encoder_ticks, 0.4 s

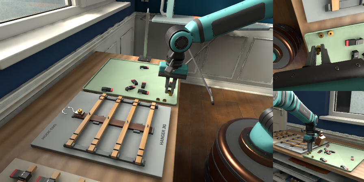R joints -9 3 110 0 66 103, 654 99 51, 0 0 -100, 100 -6 0, 14. Base. Camera 738 764 467, 7 -83 -55, -99 -12 4
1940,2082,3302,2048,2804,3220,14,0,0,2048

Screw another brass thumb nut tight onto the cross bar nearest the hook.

1911,2144,3187,2047,2858,3059,0,0,0,2048
